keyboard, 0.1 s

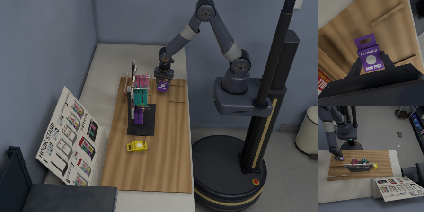R 61 1220 1613, -2 100 3, 97 3 -25, 55. Base. Camera 1277, 2 65 76, 100 -3 0

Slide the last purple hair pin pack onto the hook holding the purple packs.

> r9 s19 i5 q5 j4 x2
